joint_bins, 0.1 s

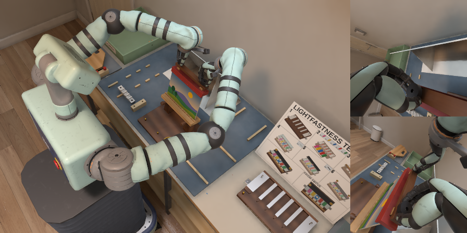R joints 86 37 -46 61 141 -110 1, 551 -74 320, -22 -2 -98, 14 99 -5, 22, tips 13 22 104, 18 56 106, 4 58 105. L joints 118 28 -98 65 142 -128 152, 551 75 320, -22 0 -97, -54 -83 12, 21, tips 13 -22 104, 18 -57 105, 3 -55 104. Torso joints 275. Base. Camera -46 -626 1192, 37 45 -81, 78 -62 1

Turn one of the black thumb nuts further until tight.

128 137 123 149 104 143 171 22 128 129 127 128 127 127 128 128 128 117 142 149 148 102 142 93 17 128 130 129 128 128 128 128 128 128 127 128 128 128
